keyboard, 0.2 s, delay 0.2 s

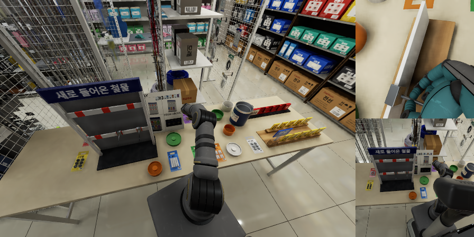R 197 726 639, 64 51 57, 7 71 -70, 0, tips 15 28 91, 16 43 92, 5 37 62. Base. Camera 764, 0 73 68, 100 0 0

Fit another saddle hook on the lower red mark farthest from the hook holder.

> r5 thumb 1 1 0 middle 0 0 -2
